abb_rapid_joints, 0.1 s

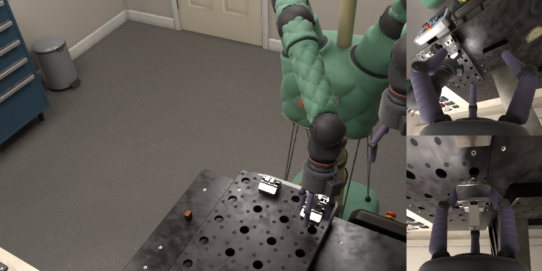R joints -30 70 11 41 -30 57 13, 693 168 76, 27 0 -96, -48 86 -14, 61. L joints 3 37 -7 68 -20 81 0, 620 311 298, 0 0 -100, 0 100 0, 102. Torso joints 328. Camera 1416 404 1024, -60 -45 -66, -52 85 -10
T_ROB_R: MoveAbsJ [-29.5,70.1,10.9,41.2,-30.3,56.9,13.2], vmax, fine, tool0;
T_ROB_R: g_MoveTo 61.3;
T_ROB_L: MoveAbsJ [3.1,36.6,-6.9,68.3,-20.3,81.3,-0.2], vmax, fine, tool0;
T_ROB_L: g_MoveTo 102.0;
Set_torso [328.1];

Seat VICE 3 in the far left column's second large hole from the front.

T_ROB_R: MoveAbsJ [-29.4,70.2,11.3,41.5,-30.4,56.1,13.5], vmax, fine, tool0;
T_ROB_R: g_MoveTo 51.5;
T_ROB_L: MoveAbsJ [3.1,36.5,-6.8,68.4,-20.3,81.2,-0.2], vmax, fine, tool0;
